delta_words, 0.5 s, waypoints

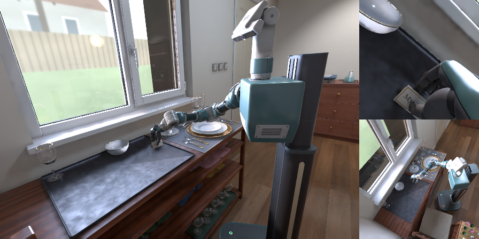R -178 451 954, -13 98 11, -76 -17 63, 10, tips 16 34 125, 21 60 125, 4 58 125, -12 54 122, -28 55 109. Base. Camera 1245, -2 31 95, 100 7 0

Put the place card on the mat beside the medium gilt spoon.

R up 41 ccw 1 close 10t500507498i500498500m500499500r500499500l500500500 B500500500
